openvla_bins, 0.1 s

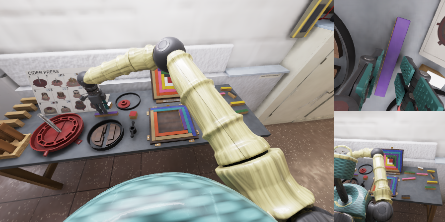R -423 -9 797, 0 68 73, -12 -72 68, 30. Base. Camera 1347, 0 -68 -73

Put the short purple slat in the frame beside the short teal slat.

128 132 133 128 128 128 69 128 128 128
